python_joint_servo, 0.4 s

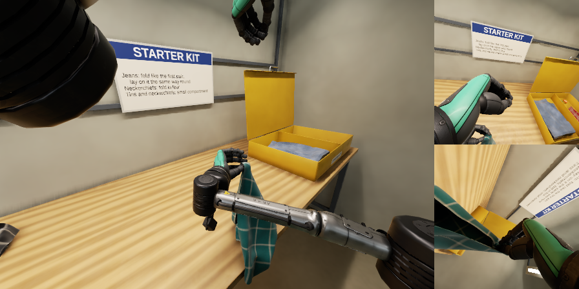R joints 88 8 -84 91 -6 -94 -1, 621 16 1077, 66 -74 -10, 74 67 -1, 0, tips 15 42 124, 25 50 126, 5 49 126, -13 47 122, -28 49 110. L joints 146 -6 -92 36 73 -88 111, 625 -19 1437, 67 -36 -64, -52 -85 -7, 0, tips 16 -46 123, 22 -54 126, 5 -46 123, -13 -51 122, -27 -52 110. Torso joints 225. Base. Head 10 12. Camera 161 16 1316, 92 17 -35, 17 -99 -3
right.servo_j([1.537, 0.135, -1.470, 1.586, -0.102, -1.633, -0.019])
right.gripper.move(0.000)
right.move_thumb(0.015, 0.042, 0.124)
right.move_index(0.025, 0.050, 0.126)
right.move_middle(0.005, 0.049, 0.126)
right.move_ring(-0.013, 0.047, 0.122)
right.move_little(-0.028, 0.049, 0.110)
left.servo_j([2.543, -0.100, -1.601, 0.623, 1.271, -1.530, 1.930])
left.gripper.move(0.000)
left.move_thumb(0.016, -0.046, 0.123)
left.move_index(0.022, -0.054, 0.126)
left.move_middle(0.005, -0.046, 0.123)
left.move_ring(-0.013, -0.051, 0.122)
left.move_little(-0.027, -0.052, 0.110)
torso.move(0.225)
base.move(0.000, 0.000, 0.000)
head.move(0.173, 0.210)

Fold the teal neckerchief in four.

right.move_thumb(0.018, 0.064, 0.115)
right.move_index(0.019, 0.036, 0.120)
right.move_middle(0.005, 0.041, 0.122)
left.move_index(0.021, -0.049, 0.124)
left.move_middle(0.004, -0.050, 0.125)
left.move_little(-0.027, -0.053, 0.110)
